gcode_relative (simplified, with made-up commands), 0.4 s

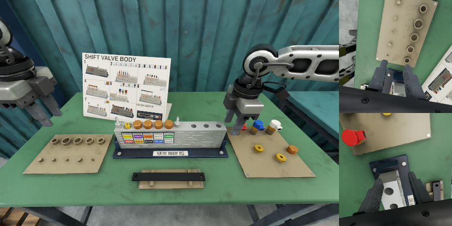R 400 -255 133, 0 0 -100, -99 12 1, 47. L 436 275 200, 1 0 -100, 99 -12 1, 30. Base. Head -8 40. Camera 124 -12 441, 76 -10 -64, -13 -99 0

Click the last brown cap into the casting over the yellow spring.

T1 G91 G1 X-16.9 Y-89.3 Z-25.3
